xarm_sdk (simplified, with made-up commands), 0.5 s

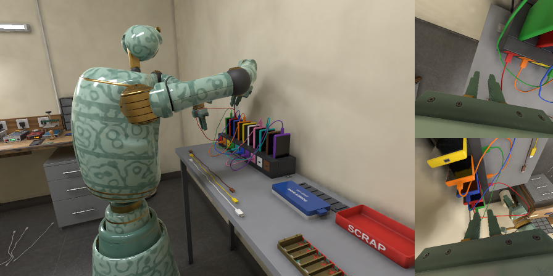R 575 98 260, 1 61 -79, -100 0 -1, 17. L 470 282 110, 21 2 -98, 11 -99 0, 21. Base. Camera 35 -956 406, 33 91 -26, 93 -35 -4
right.set_servo_cartesian([574.8, 98.2, 259.6, -179.6, 37.8, -89.9])
right.set_gripper_position(133)
left.set_servo_cartesian([470.0, 282.2, 109.7, 179.9, -11.9, 6.2])
left.set_gripper_position(161)
base.move(0.0, 0.0, 0.0)

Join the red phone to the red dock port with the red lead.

right.set_servo_cartesian([503.6, -6.3, 250.0, -180.0, 20.6, -90.1])
left.set_servo_cartesian([420.2, 300.5, 117.1, 180.2, -11.8, 26.7])
base.move(0.1, -0.1, 0.0)
